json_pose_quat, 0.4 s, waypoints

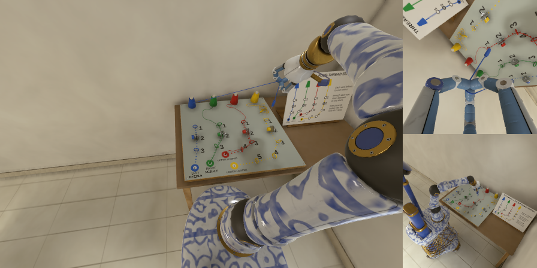R 501 -232 1129, 56 -5 -82, -26 94 -23, 0, tips 0 -7 133, 6 4 134, -7 4 133. Base. Head -6 51. Camera 16 143 1455, 62 -7 -78, -11 -99 0
{"arm": {"position": [0.501, -0.232, 1.129], "rotation": [0.287, -0.160, 0.942, -0.076], "gripper": 0.000, "thumb": [0.000, -0.007, 0.133], "index": [0.006, 0.004, 0.134], "middle": [-0.007, 0.004, 0.133]}, "base": [0.000, 0.000, 0.000], "head": [-0.113, 0.897]}

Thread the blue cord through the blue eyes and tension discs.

{"arm": {"position": [0.480, -0.240, 1.132], "rotation": [0.286, -0.160, 0.942, -0.074], "thumb": [0.000, -0.003, 0.131], "index": [0.000, 0.000, 0.130], "middle": [-0.003, 0.002, 0.130]}, "head": [-0.111, 0.897]}
